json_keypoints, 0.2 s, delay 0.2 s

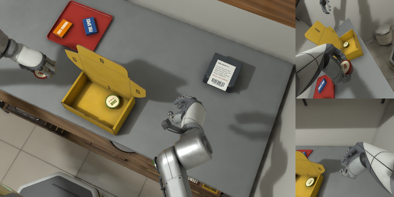R 552 -393 276, 14 56 -82, 97 -25 -1, 22, tips 15 32 134, 25 70 136, 6 70 135, -11 70 131. L 528 125 140, 9 0 -100, -21 98 -2, 51, tips 13 -18 134, 25 -84 136, 6 -86 135, -11 -79 131. Base. Camera 202 -469 1253, 33 16 -93, 42 -91 -1
{"right": {"points": [534.9, -460.0, 374.7, 531.4, -388.0, 276.5, 572.0, -398.6, 276.3], "thumb": [15.4, 31.5, 133.9], "index": [25.2, 69.5, 135.5], "middle": [6.2, 69.9, 135.3], "ring": [-11.0, 70.1, 131.3]}, "left": {"points": [517.1, 125.3, 259.3, 520.2, 159.6, 139.0, 534.9, 90.3, 140.5], "thumb": [13.2, -17.9, 133.8], "index": [25.2, -83.6, 135.7], "middle": [6.3, -86.2, 135.4], "ring": [-11.1, -79.5, 130.8]}, "base": [0.0, 0.0, 0.000]}

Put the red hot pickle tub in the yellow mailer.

{"right": {"points": [535.6, -460.9, 374.1, 532.2, -388.9, 275.9, 572.7, -399.5, 275.7], "thumb": [15.9, 32.0, 133.2], "index": [25.2, 70.3, 135.2], "middle": [6.5, 70.1, 135.3], "ring": [-11.0, 70.3, 131.3]}, "left": {"points": [504.2, 29.8, 250.0, 509.4, 51.1, 128.7, 513.4, -4.8, 132.0], "thumb": [10.3, -26.0, 132.7], "index": [24.1, -78.3, 134.7], "middle": [6.3, -83.7, 134.5], "ring": [-11.1, -79.3, 130.7]}, "base": [-0.2, -0.1, 0.000]}
